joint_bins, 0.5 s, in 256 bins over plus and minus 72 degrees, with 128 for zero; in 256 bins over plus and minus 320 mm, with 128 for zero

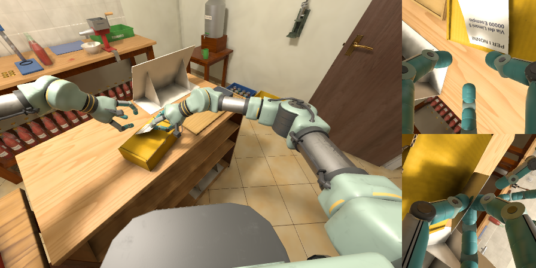R joints 79 17 -88 81 -83 40 150, 571 141 984, 11 83 -55, 30 49 81, 0, tips 0 -8 146, 6 5 146, -6 4 146. L joints 100 56 -106 101 -100 50 -148, 598 239 1007, 45 -42 -79, -89 -13 -44, 44, tips 0 30 147, 26 -15 147, -26 -15 147. Torso joints 380. Base. Camera 105 -5 1415, 68 -7 -73, -9 -100 0

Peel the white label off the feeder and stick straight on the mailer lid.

128 128 128 129 128 128 129 1 128 128 128 128 128 128 128 128 128 119 119 129 118 127 121 130 80 128 128 128 128 128 128 128 128 128 128 128 128 128
